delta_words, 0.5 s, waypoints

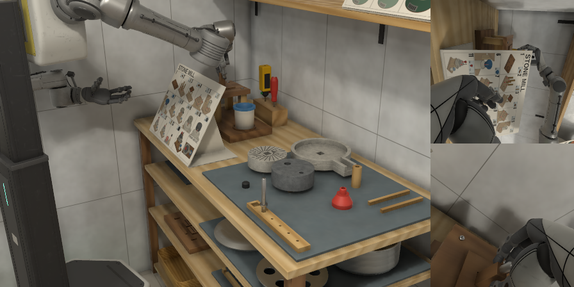R 15 513 2028, 15 98 10, -23 -7 97, 20, tips 15 31 134, 26 69 135, 7 66 134, -11 46 61. L -390 485 1818, 70 -49 -52, -71 -53 -46, 104, tips 9 10 133, 25 -112 135, 6 -113 135, -11 -113 131. Base. Camera 1520, -1 37 93, 100 3 0

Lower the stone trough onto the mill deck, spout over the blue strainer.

R left 1 up 45 near 1 tipaway 0 open 14t499495500i499507500m500510501r500497510 L right 0t500500500i500500500m500500500 B500500500
